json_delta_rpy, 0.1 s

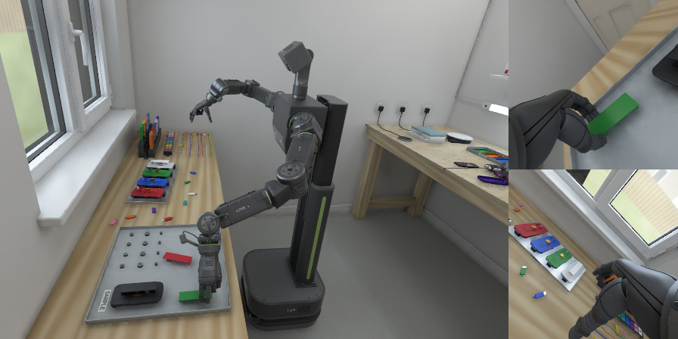R 481 -266 1082, 0 -1 -100, 100 0 0, 81, tips 13 -11 103, 20 90 104, 5 89 105, -8 34 55, -18 33 50. L 472 650 827, -1 0 -100, -1 -100 0, 26, tips 12 -19 104, 20 -58 105, 5 -58 105, -8 -33 51, -18 -33 46. Base. Camera 490 1294 1525, -18 -89 -42, -98 16 8

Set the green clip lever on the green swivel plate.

{"right": {"grip": 0.99}, "left": {"position": {"x": -0.1, "y": 0.1, "z": 13.6}, "grip": 0.14, "ring": {"ring_x": 0.1, "ring_y": 0.1, "ring_z": -1.8}, "little": {"little_x": -0.2, "little_y": -1.1, "little_z": -1.8}}}
